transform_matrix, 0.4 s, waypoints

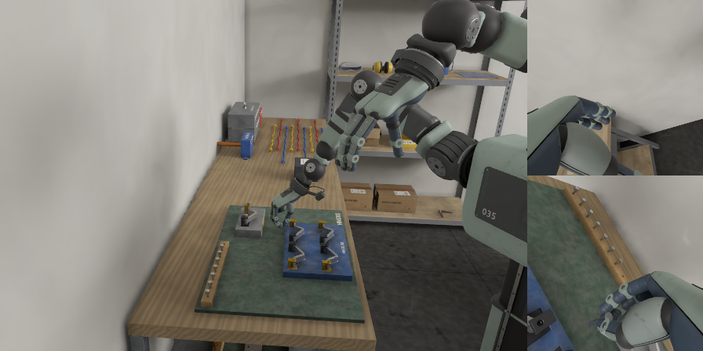R 381 -545 965, 3 0 -100, 97 -26 3, 4, tips 13 31 104, 21 47 105, 6 48 105, -8 36 47. L 567 58 1415, 0 0 -100, -100 0 0, 81, tips 13 10 103, 18 -89 104, 3 -89 105, -11 -90 102. Base. Camera 951 507 1613, -40 -84 -38, -90 43 2
right matrix: 0.256 0.966 0.026 0.381 0.967 -0.256 0.000 -0.545 0.006 0.025 -1.000 0.965; gripper: 0.004; thumb: 0.013 0.031 0.104; index: 0.021 0.047 0.105; middle: 0.006 0.048 0.105; ring: -0.008 0.036 0.047
left matrix: 0.000 -1.000 -0.003 0.567 -1.000 0.000 0.002 0.058 -0.002 0.003 -1.000 1.415; gripper: 0.081; thumb: 0.013 0.010 0.103; index: 0.018 -0.089 0.104; middle: 0.003 -0.089 0.105; ring: -0.011 -0.090 0.102
base: 0.000 0.000 0.000

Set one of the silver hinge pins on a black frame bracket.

right matrix: 0.244 0.970 -0.001 0.292 0.970 -0.244 -0.005 -0.508 -0.005 0.000 -1.000 0.966; gripper: 0.000; thumb: 0.014 0.040 0.101; index: 0.019 0.042 0.103; middle: 0.005 0.042 0.102; ring: -0.008 0.034 0.048
left matrix: 0.000 -1.000 -0.001 0.567 -1.000 0.000 0.001 0.059 -0.001 0.001 -1.000 1.415
base: 0.000 0.000 0.001
